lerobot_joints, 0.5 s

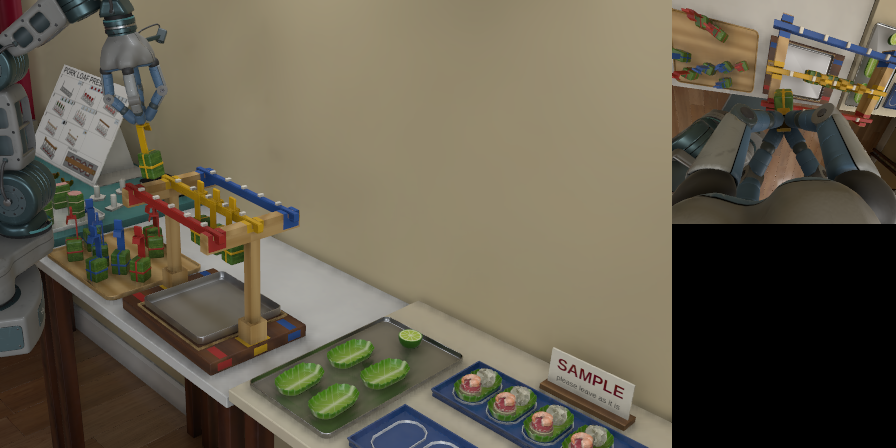R joints -55 77 -11 72 -1 109 78, 396 36 429, 15 -7 -99, -17 -99 4, 9, tips 0 -14 156, 15 0 156, 0 14 156, -14 0 157. Torso joints 542. Base. Camera 235 -1571 879, 31 87 -39, 95 -32 3
{"j1.pos": -55.0, "j2.pos": 77.5, "j3.pos": -11.2, "j4.pos": 72.4, "j5.pos": -1.3, "j6.pos": 109.4, "j7.pos": 78.0, "grip.pos": 5, "thumb_x.pos": 0.0, "thumb_y.pos": -14.0, "thumb_z.pos": 156.4, "index_x.pos": 14.5, "index_y.pos": 0.0, "index_z.pos": 156.2, "middle_x.pos": 0.0, "middle_y.pos": 13.8, "middle_z.pos": 156.2, "ring_x.pos": -14.4, "ring_y.pos": 0.0, "ring_z.pos": 156.5, "t1.pos": 541.7, "forward.pos": 0.0, "left.pos": 0.0, "turn_left.pos": 0.0}

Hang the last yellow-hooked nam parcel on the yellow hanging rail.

{"j1.pos": -52.8, "j2.pos": 78.2, "j3.pos": -1.9, "j4.pos": 80.5, "j5.pos": 0.2, "j6.pos": 100.0, "j7.pos": 86.3, "grip.pos": 0, "thumb_x.pos": 0.0, "thumb_y.pos": -8.2, "thumb_z.pos": 153.6, "index_x.pos": 5.1, "index_y.pos": 0.0, "index_z.pos": 151.5, "middle_x.pos": 0.0, "middle_y.pos": 4.5, "middle_z.pos": 151.4, "ring_x.pos": -4.3, "ring_y.pos": 0.0, "ring_z.pos": 151.4, "t1.pos": 541.8, "forward.pos": 0.0, "left.pos": 0.0, "turn_left.pos": 0.0}
